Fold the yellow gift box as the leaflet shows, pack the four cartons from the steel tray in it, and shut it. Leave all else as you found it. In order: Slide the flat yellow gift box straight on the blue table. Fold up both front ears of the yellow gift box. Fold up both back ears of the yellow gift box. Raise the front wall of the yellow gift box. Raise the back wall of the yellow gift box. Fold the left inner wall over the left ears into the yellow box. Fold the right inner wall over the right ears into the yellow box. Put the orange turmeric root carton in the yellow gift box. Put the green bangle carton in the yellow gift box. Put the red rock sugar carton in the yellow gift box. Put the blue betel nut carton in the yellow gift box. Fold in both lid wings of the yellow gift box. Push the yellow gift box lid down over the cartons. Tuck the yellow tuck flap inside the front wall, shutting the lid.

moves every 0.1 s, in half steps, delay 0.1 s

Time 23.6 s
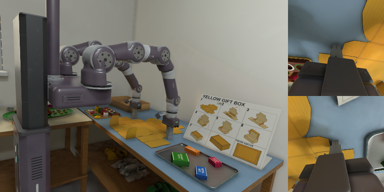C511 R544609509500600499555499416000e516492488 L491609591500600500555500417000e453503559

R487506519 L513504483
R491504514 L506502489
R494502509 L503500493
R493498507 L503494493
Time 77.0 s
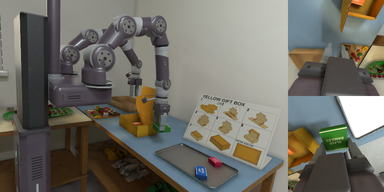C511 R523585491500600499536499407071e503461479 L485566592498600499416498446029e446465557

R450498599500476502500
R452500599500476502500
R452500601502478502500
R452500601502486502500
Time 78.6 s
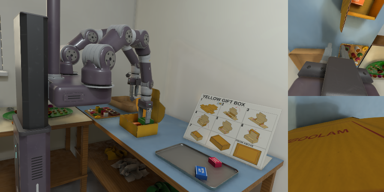C511 R507594529500600500555500416071e490475501 L485566592498600499416498446029e446465557

R500542498
R498528498
R498516498
R500508498500500500511
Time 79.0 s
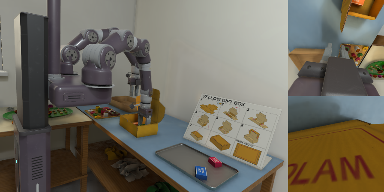C511 R507605529500600500555500416071e491485503 L485566592498600499416498446029e446465557

hold
R500500498
hold
hold
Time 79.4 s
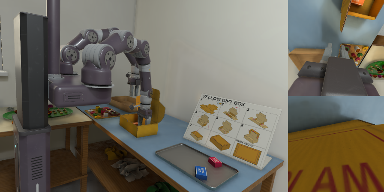C511 R507605529500600500555500416071e491485503 L485566592498600499416498446029e446465557

hold
hold
hold
R500496498
R500492498
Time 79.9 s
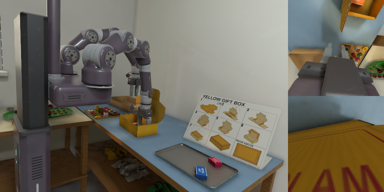C511 R507605529500600500555500416082e491485503 L485566592498600499416498446029e446465557

R500480498
R497442496
R496408491
R512412465
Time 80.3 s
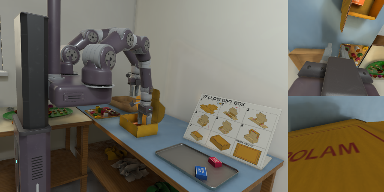C511 R507595529500600500555500416082e490476501 L485566592498600499416497446029e446465557

R531438439500500500497
R549470417
R561490405
R566500400
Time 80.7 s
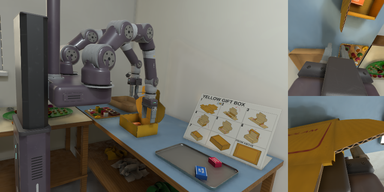C511 R516587513500600501555501416079e497466490 L485566592498600499416498446029e446465557

R570500401498502498497
R575500404498506498500
R578500409500510498497
R585502414500510498500
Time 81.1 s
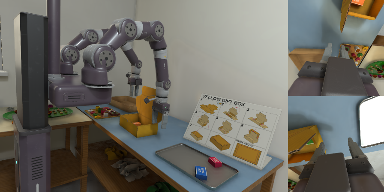C511 R531587494500600501552501414073e508466477 L485566592498600499416498446029e446465557

R590502419498510498500
R591502421498512498500
R589502422498512498497
R589502422500512498500
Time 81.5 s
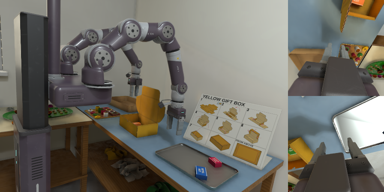C511 R550588478500600500545500410070e518469465 L485566592498600499416498446029e446465557

R591502421500512498497
R591502421500512498500
R591502421498510498500
R589502422498510498500
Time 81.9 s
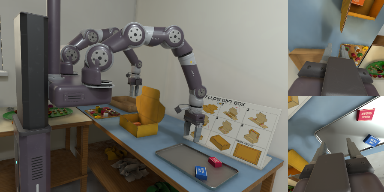C511 R569588461499600501537501407067e526476453 L485566592498600499416498446029e446465557

R587504422500512498497
R580520429500512498500
R567538438500510498500
R541542461
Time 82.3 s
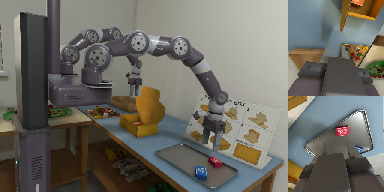C511 R585593447499600501530501405064e533490443 L485566592498600499416498446029e446465557

R515532485
R502516498498502498500
hold
R496500501500500498500
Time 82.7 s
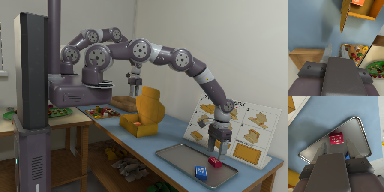C511 R588597445499600500528500404064e534496443 L485566592498600499416498446029e446465557

hold
hold
R497510494500500500497
R494522491500500500496
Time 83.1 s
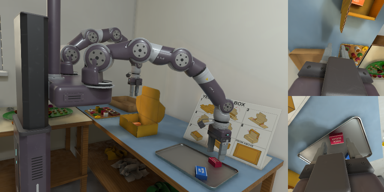C511 R587599444500600500529500404061e534497442 L485566592498600499416498446029e446465557

R495536493
R495540497500500498497
R498528498
R498512500500500500497
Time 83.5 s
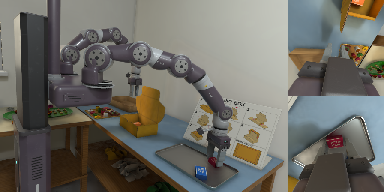C511 R587606443500600500529500404057e534504442 L485566592498600499416498446029e446465557

hold
R498498500
hold
R498498500500500498497
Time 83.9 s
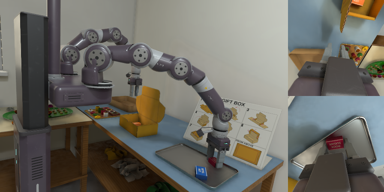C511 R587607444500600500529500404054e534505442 L485566592498600499416498446029e446465557

R498496500500500498496
hold
R496496499500500500497
hold
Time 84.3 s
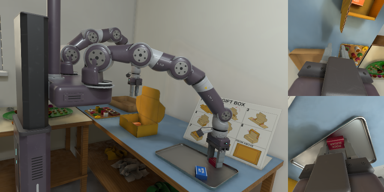C511 R587607444500600500529500404049e534504442 L485566592498600499416498446029e446465557

R498498500
R498490500
R498478500
R496454501
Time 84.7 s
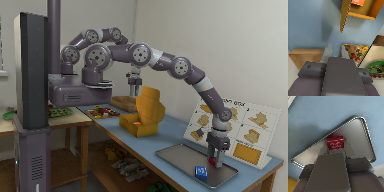C511 R587605443500600500529500404048e534502442 L485566592498600499416498446029e446465557

R493426503500498500500
R477418517500496500500
R451434540500494500500
R428460561500494502500
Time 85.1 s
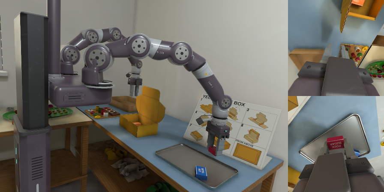C511 R582591447501600500531500405049e531486444 L485566592498600499416497446029e446465557

R416478571500494502500
R412490572500494502500e477450549 Le502504502
R410494572500492502500
R412494572500492500500
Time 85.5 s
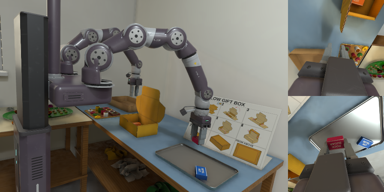C511 R565588462501600500536500407049e526474454 L485566592498600499416497446029e446465557

R410496572500494502500
R411494574500494502500
R411494574500494502500
R411494574502492502500
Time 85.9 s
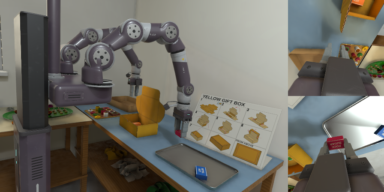C511 R550588476501600499539499408049e520469463 L485566592498600499416497446029e446465557

R411496574502492502500
R413496574500494500500
R415496576500494500500
R413496576500492502500
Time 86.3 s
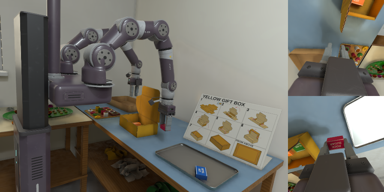C511 R530587493501600499544499410049e508465478 L485566592498600499416498446029e446465557

R416496580502492502500
R416498582502494502500
R418500581502494502500
R420500581500492502500
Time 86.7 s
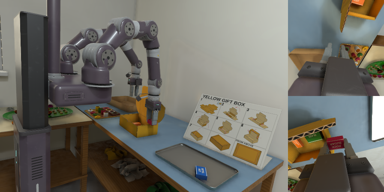C511 R513586510501600500549499413049e496465490 L485566592498600499416498446029e446465557

R418500581500492502500
R420498581502494502500
R420498581502494502500
R418500581502494502500
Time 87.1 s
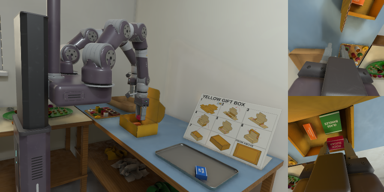C511 R497587527501600499553499415049e483467500 L485566592498600499416498446029e446465557

R418500581
R435504564
R463512538
R484514513500500502500
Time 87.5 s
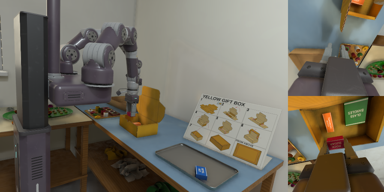C511 R484588541501600500554499416049e473471506 L484566592498600499416498446029e446465557

R496508503
hold
hold
hold
hold
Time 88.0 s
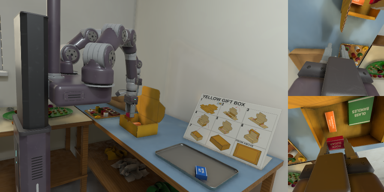C511 R484589541500600500554500416049e473472507 L485566592498600499416498446029e446465557

hold
R499498496
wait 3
R497532494
R494566491
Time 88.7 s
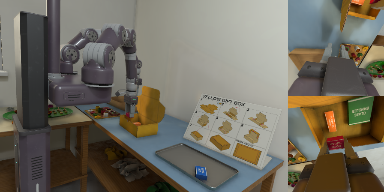C511 R483591541500600500554500416049e473474507 L485566592498600499416498446029e446465557

R494574489
R497560494
R499544496
R500528498
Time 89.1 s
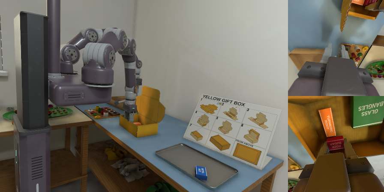C511 R483605540500600499554500416049e474485510 L485566592498600499416498446029e446465557

R499516496
R500508498502500500511
R500502498
R500498498500500500500
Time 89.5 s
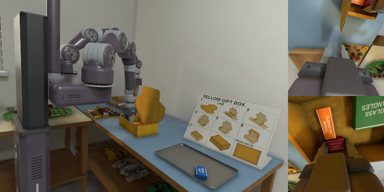C511 R483608540500600500554500416060e474488511 L484566592498600499416498446029e446465557

R500490498
R500478498
R502444500
R506412499
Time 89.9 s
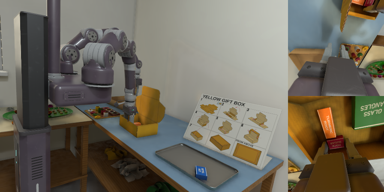C511 R483602540500600500554500416060e474483510 L485566592498600499416498446029e446465557

R517406484
R532420465
R549456437
R561484417498500500503
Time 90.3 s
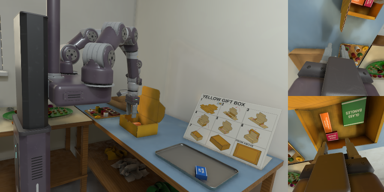C511 R489587534500600501554500416060e477468503 L484566592498600499416498446029e446465557

R565498404
R565500404
R563498406
R565498404500500498504
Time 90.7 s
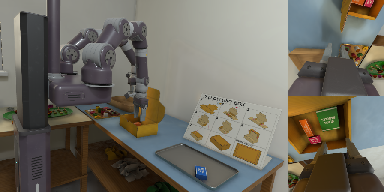C511 R502586515500600500554501416063e489464493 L485566592498600499416498446029e446465557

R564500402
R564500402498502498500
R565500404498508498500
R565500404500516498503
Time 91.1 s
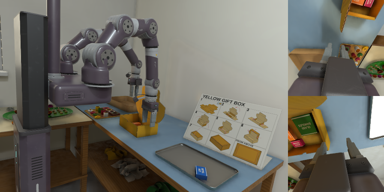C511 R516587495500600501553500415067e501462481 L485566592498600499416498446029e446465557

R563502404498522500500
R563502404498526500500
R564502402498530498500
R562502402498530498504
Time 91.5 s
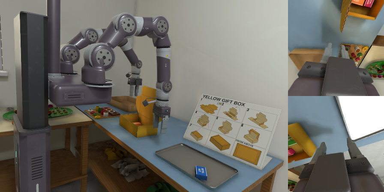C511 R529587475500600501536501407070e511463467 L485566592498600499416498446029e446465557

R563502404498528498500
R563502406500528498500
R563502404500530498500
R563502404498530498503
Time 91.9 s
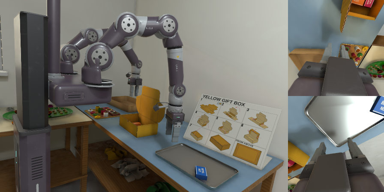C511 R542588456500600501516501401074e519465451 L485566592498600499416498446029e446465557

R561502405498528500500
R563500404498528500500
R563500404498528498500
R559506407498528498500
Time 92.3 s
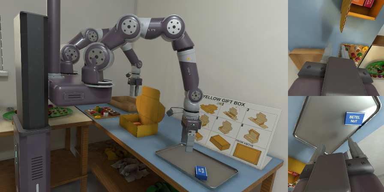C511 R556588436500600500495500400077e524469437 L485566592498600499416498446029e446465557

R553524416500528498500
R545540430500526498503
R526540458498516498500
R509530484
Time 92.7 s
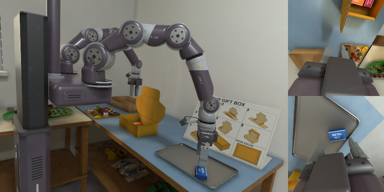C511 R565595422500600501479501402080e528479428 L485566592498600499416498446029e446465557

R500514498
hold
hold
R498498498
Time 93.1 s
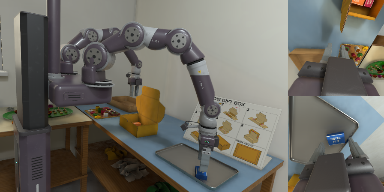C511 R565597422500600500478500402080e528481428 L485566592498600499416498446029e446465557

hold
hold
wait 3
R496498503
hold
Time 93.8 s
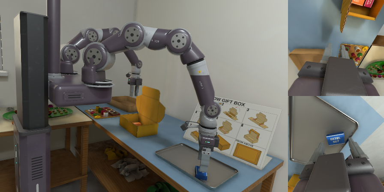C511 R565598422500600500478500402080e528481428 L485566592498600499416498446029e446465557

R496496501
hold
hold
R498512500
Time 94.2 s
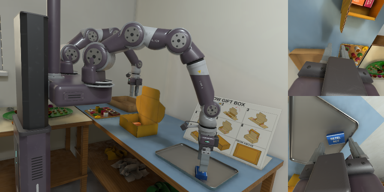C511 R565597422500600500478500402080e528481428 L485566592498600499416498446029e446465557

R500526500
R500534500
R500536500502500500497
R502522508
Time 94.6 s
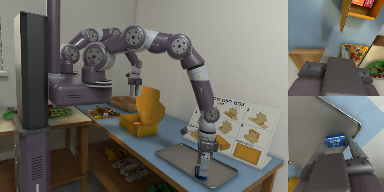C511 R565604422500600500478500402076e530487427 L485566592498600499416498446029e446465557

R500506512500500500497
R500502510
R499508504500500498497
hold
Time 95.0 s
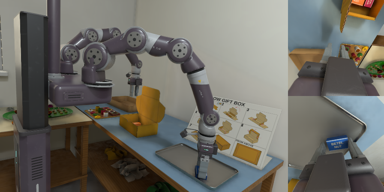C511 R566607424500600500478500402070e530489429 L485566592498600499416498446029e446465557

R498502500500500500497
hold
R496498501500500500497
hold
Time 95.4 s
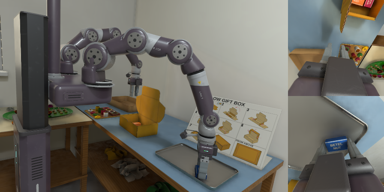C511 R566607424500600500478500402064e530490429 L485566592498600499416498446029e446465557

R498496500500500500497
hold
hold
hold
R498490500
